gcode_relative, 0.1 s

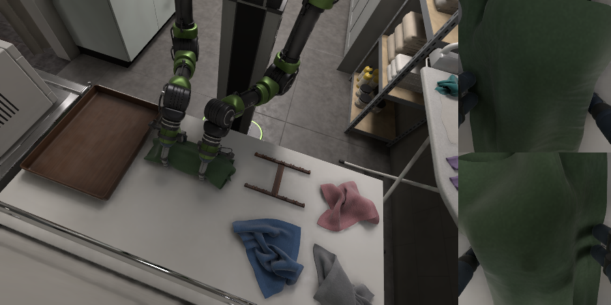R 516 -93 867, 3 0 -100, -100 5 -3, 108, tips 0 -59 146, 12 65 146, -12 65 146. L 521 51 867, 3 0 -100, 100 -5 3, 107, tips 0 58 146, 12 -66 145, -12 -66 145. Base. Camera 864 177 1628, -48 -8 -87, -32 94 9

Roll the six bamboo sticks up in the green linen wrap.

T1 G91 G1 X-1.2 Y0.4 Z0.1 A0.0 B0.0 C0.0 S70.7
T1 M100 (thumb) 0.0 5.5 -0.6
T1 M100 (index) 0.0 -4.5 0.0
T1 M100 (middle) 0.0 -4.6 0.0
T2 G91 G1 X-1.2 Y0.2 Z0.1 A0.0 B-0.2 C0.0 S83.9
T2 M100 (thumb) 0.0 -2.2 0.0
T2 M100 (index) 0.0 2.1 0.1
T2 M100 (middle) 0.0 1.7 0.1
